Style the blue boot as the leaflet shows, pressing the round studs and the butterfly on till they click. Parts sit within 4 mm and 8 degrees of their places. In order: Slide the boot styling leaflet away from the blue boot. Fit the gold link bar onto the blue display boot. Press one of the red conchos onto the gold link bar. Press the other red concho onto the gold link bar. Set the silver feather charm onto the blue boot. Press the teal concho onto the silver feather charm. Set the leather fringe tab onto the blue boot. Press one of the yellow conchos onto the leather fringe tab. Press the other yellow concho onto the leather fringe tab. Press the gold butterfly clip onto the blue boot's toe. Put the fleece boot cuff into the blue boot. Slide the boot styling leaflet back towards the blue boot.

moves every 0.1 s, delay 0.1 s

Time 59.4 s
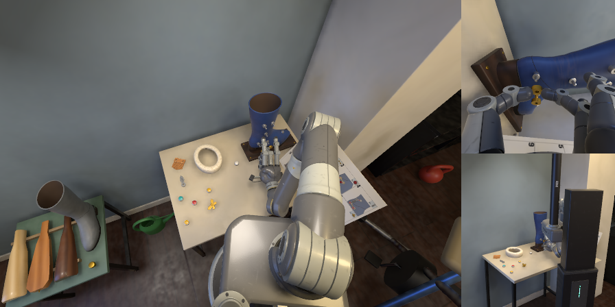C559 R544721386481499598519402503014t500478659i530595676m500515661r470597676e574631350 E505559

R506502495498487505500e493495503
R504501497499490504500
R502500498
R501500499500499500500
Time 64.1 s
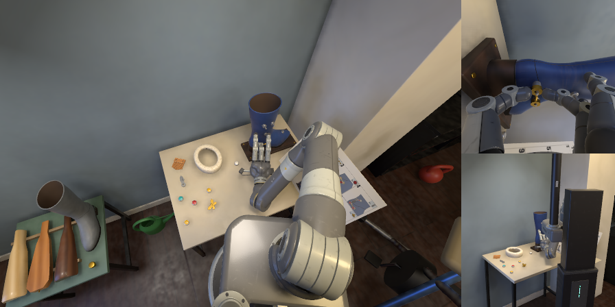C559 R540722394503492600501400492019t500476659i530595676m500518660r470598676e578640347 E505559

Rt500499499i500517491r500518489
Ri500520487r500516489
Rt500501500i500515490r500512491
Rt500501500i500510492r500509493
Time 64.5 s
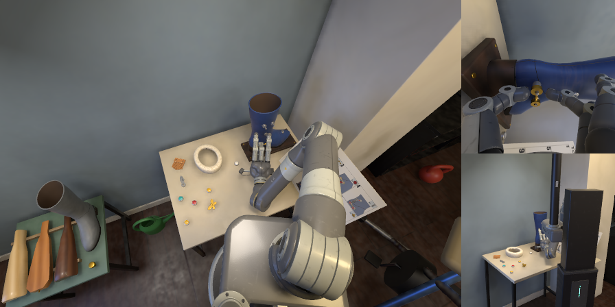C559 R540722394503492600501400492028t500473658i530616664m500524660r470617664e578640347 E505559

Ri500505495r500506495
Ri500503498
Rr500502498
hold
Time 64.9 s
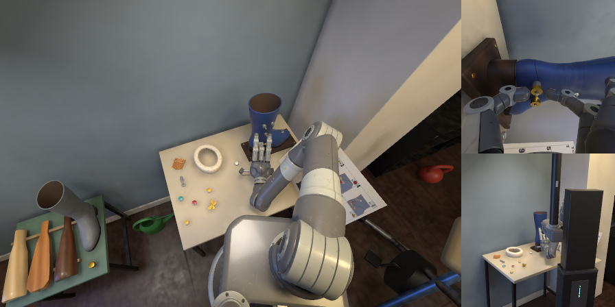C559 R540722394503492600501400492028t500474658i530624657m500524660r470624658e578640347 E505559

R501500499
R502500496r500502498
R503500491499500499500r500503497
R504500484497499499500
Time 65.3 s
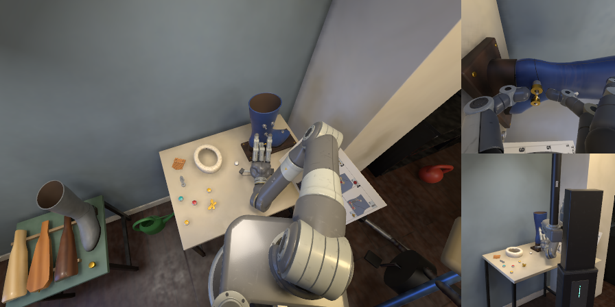C559 R540722393503492600500400492028t500474658i530624657m500524660r470622659e579640347 E505559

R501499479494497498500t500497500m500503500
R491497479490494496500
R478497482486492495500t500497500
R464497488485492495500e450461521
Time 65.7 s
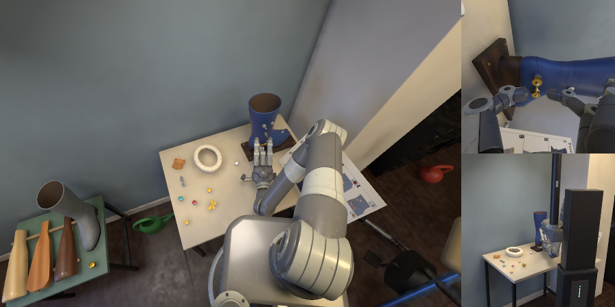C559 R539722385498502600497400502031t500472658i530624657m500526660r470622659e578635348 E505559

R455496493485493496500e439457519
R450495497485494496500
R450494498485494495500
R453494497484493496500
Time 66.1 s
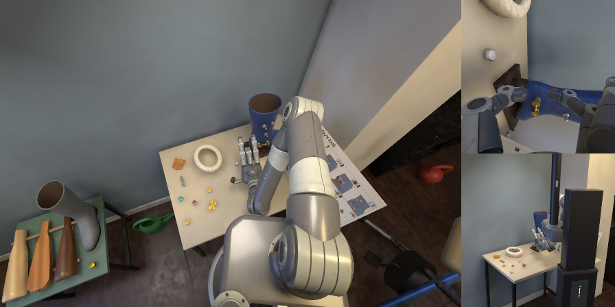C559 R521721381487525596488403523034t500470658i530624657m500527661r470622659e554617356 E505559

R457494496484493496500
R463494494484494495500
R468495491483494495500
R471498487482494496500
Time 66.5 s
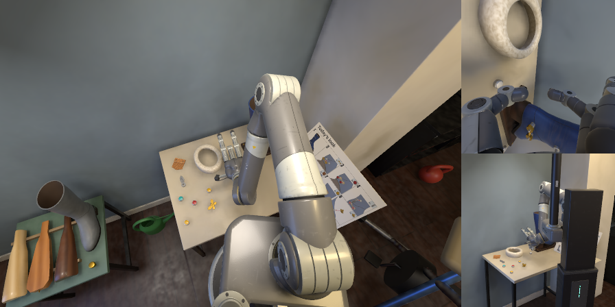C559 R502719379481547586478412543034t500470658i530624657m500527661r470622659e532595353 E505559

R473501484483494496500
R474505479483494495500
R474510475482494495500
R473513471482495495500
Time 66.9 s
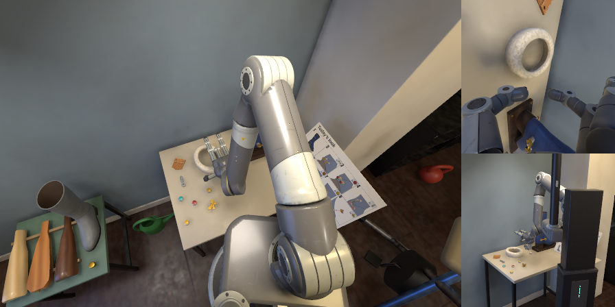C559 R489720371477568569467427561034t500470658i530624657m500527661r470622659e522578345 E505559

R472515468483495495500
R471516466483495494500
R471515464483496493500
R472513462484496493500
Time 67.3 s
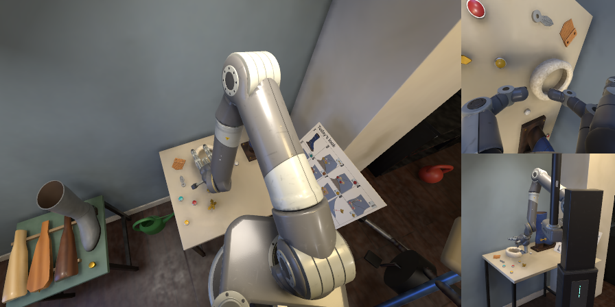C559 R477727357479585548457448574034t500470658i530624657m500527661r470622659e512572339 E505559

R474511462484496493500
R476510464483496492500
R480508470485497492500e460495467
R487506480489498494500e466498469
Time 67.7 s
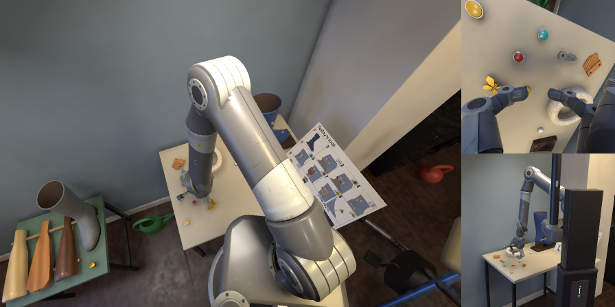C559 R465733340488596524447473580034t500470658i530624657m500527661r470622659e495570328 E505559

R492504489492498496500e466499467
R495505492493498497500e462502462
R495505492493498496500e458506454
R495504493493498495500e460511452
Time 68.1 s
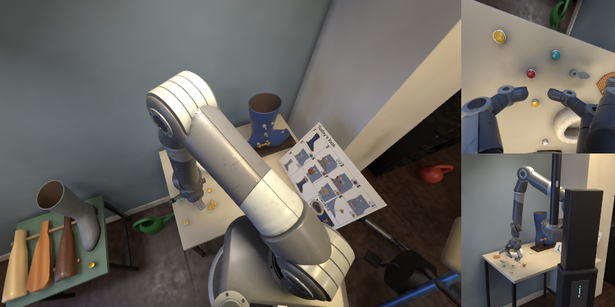C559 R461735333494599510443488581034t500470658i530624657m500527661r470622659e479569313 E505559

R493504496493499496500e466517459
R498504497495499497500e479514475
Re493506492
hold
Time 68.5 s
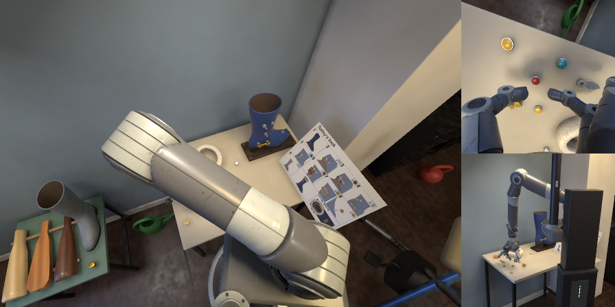C559 R459737330500600500441499581034t500470658i530624657m500527661r470622659e466575297 E505559

R501500500
hold
hold
R501510498
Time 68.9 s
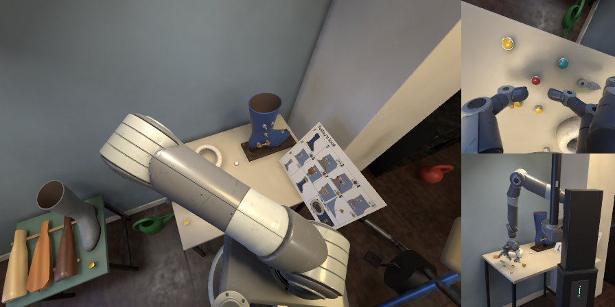C559 R459737330500600500441500581034t500470658i530624657m500527661r470622659e466575297 E505559

R501520497499500499500
R501520499
R500515499
R501512499
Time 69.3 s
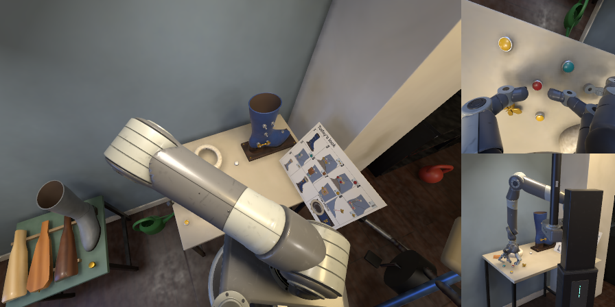C559 R459744329501600499441501580034t500470658i530624657m500527661r470622659e464580299 E505559

R500510500
R500506501
R500502500
hold
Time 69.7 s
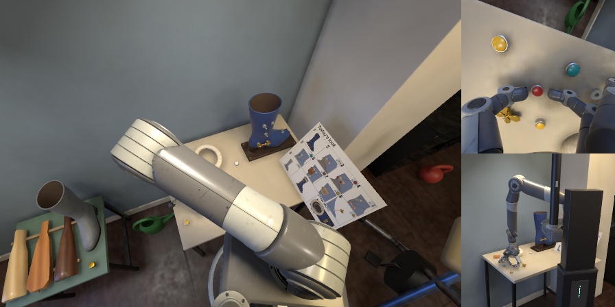C559 R459748329501600499441501580034t500470658i530624657m500527661r470622659e464584302 E505559

hold
hold
Rt500506500m500495500r500503498
Rt500507500
Rm500494500
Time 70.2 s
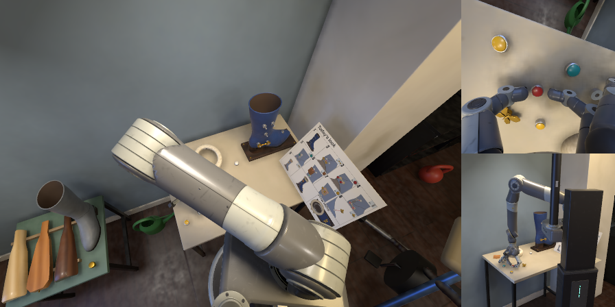C559 R459748329501600500441501580029t500473658i530624657m500525661r470623658e464584302 E505559

Rm500494500
Rt500502500m500494500
Rt500502500m500494500
Rt500499499m500497498
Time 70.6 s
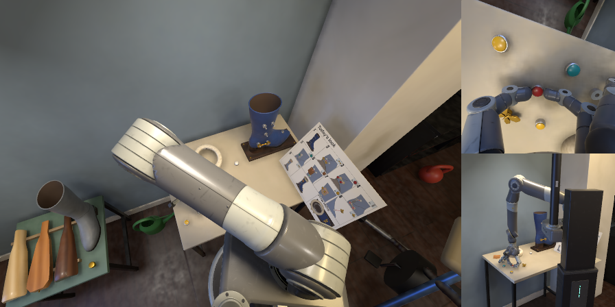C559 R459748329501600500441501580019t500477658i530624657m500519661r470624657e464584302 E505559

Rt500501498i500498502m500495497r500496503
Ri500496503r500494505
Rt500504499i500496504m500495499r500494505
Ri500496503r500496504
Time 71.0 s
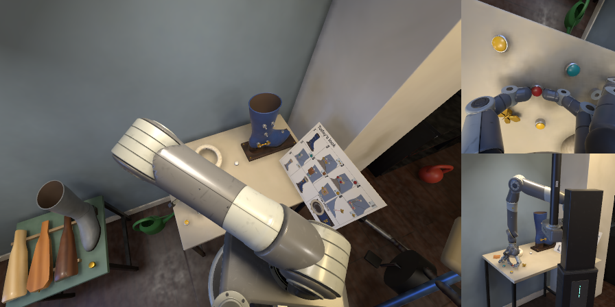C559 R459748329501600499441501580018t500476657i530622659m500517660r470621660e464584302 E505559

Ri500495504r500495504
hold
R500500500i500496503m500495498
R500497500
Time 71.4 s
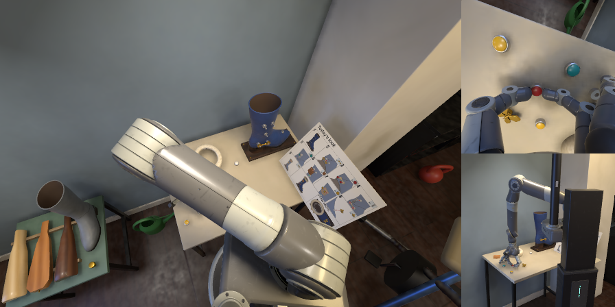C559 R459748329501600499441501581017t500477658i530616664m500517660r470615665e464584302 E505559

R501492500501500501500
R501484501502499501500
R502478503504498501500t500505498i500497502m500493497r500498502
R505477506507497502500i500496503m500492497r500496503
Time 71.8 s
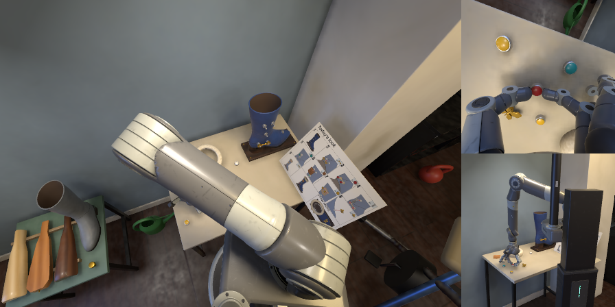C559 R459743330499600502440498580017t500477658i530615665m500517660r470614665e467577301 E505559

R509480511509497503500t500506497i500495503m500492496
R511481514510497503500t500507497i500496503m500490496
R513482518511496503500i500496502m500490495r500497502
R515483522512496503500t500508496i500495503m500489494r500496502
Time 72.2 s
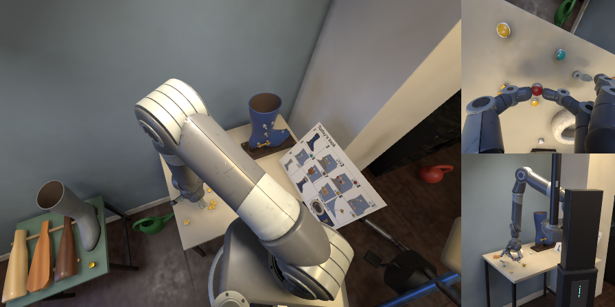C559 R463735334495599514437486576017t500477658i530610668m500517661r470611668e480569314 E505559

R517484525514496503500
R521484528516496503500i500495502m500487493r500496502
R525483529516496502500t500509495i500495502r500494503
R527483528517497502500i500495502m500486492r500493504
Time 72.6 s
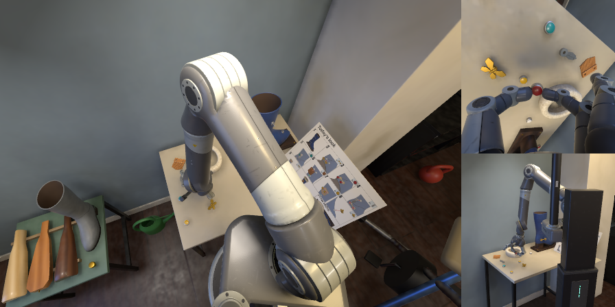C559 R470727346490593534433468567017t500477658i530604672m500517661r470606670e497565327 E505559

R529485527518497503500t500510495i500496502m500485492r500494503
R531488526518497502500i500496502r500495503
R534491525518498502500
R537495524518498502500i500497502r500497502
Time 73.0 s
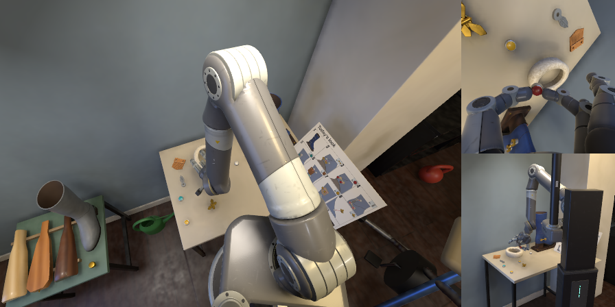C559 R483720358484581556431450553016t500477658i530598674m500517661r470599674e506566332 E505559

R541499523518498502500
R545503522518498503500
R547505520518498503500
R549507517518498503500
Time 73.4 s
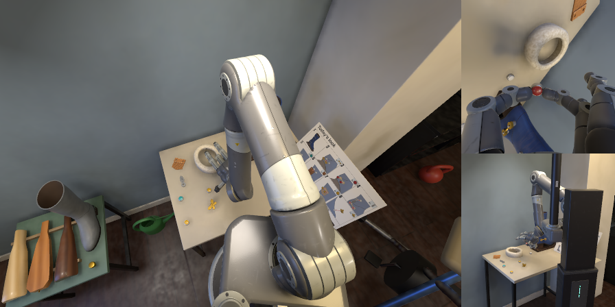C559 R500718369479563575433435535016t500477659i530596676m500517661r470596676e514579343 E505559

R551508514518498503500
R553508510517498503500
R553507507517498504500
R552507505517497505500
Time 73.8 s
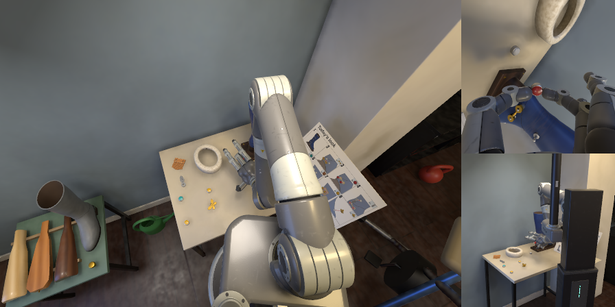C559 R521720376473541587435425515016t500477659i530595676m500517661r470596676e533601354 E505559

R549507505517497505500
R541506505517497505500
R530504505516497505500
R518503505513497505500
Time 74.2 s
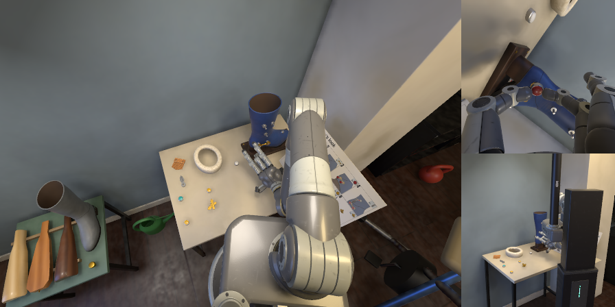C559 R541722379467515593442419492016t500477659i530595676m500517661r470596676e563621354 E505559

R508502505509498503500
R502501503504499501500
hold
hold
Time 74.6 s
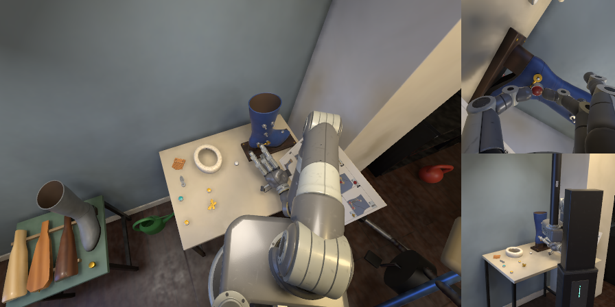C559 R546722380463500593446418479016t500477659i530595676m500517661r470596676e575629350 E505559

hold
hold
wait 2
R498500504
R496499509
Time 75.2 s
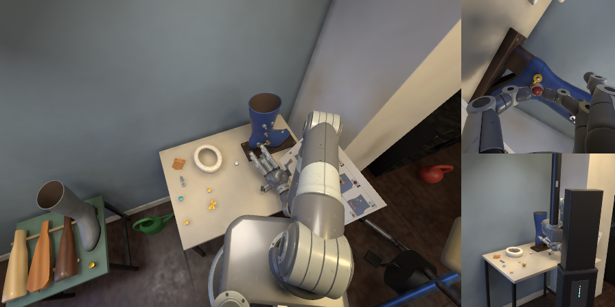C559 R546722381464500593446418479016t500477659i530595676m500517661r470596676e575629351 E505559

R494499514501500501500
R493499517
R494499515
R496499511500501500500
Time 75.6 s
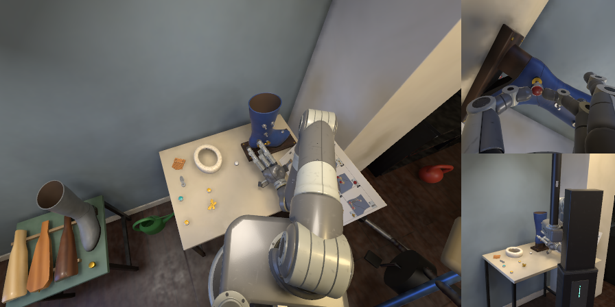C559 R543722388463499593447418478016t500477659i530595676m500517661r470596676e570628352 E505559

R497500508
R497500506
R498500505
R499500504
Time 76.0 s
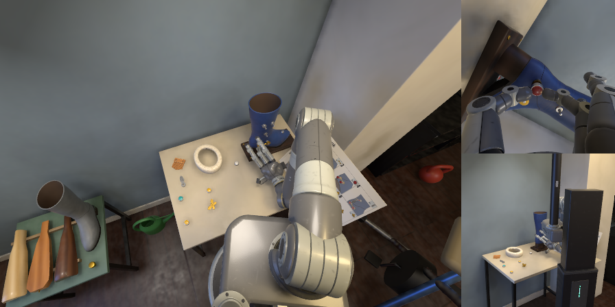C559 R542722391464499593447418479016t500477659i530595676m500517661r470596676e568627353 E505559

R499500502e492499502
R499500501e495501501
R499500501
hold
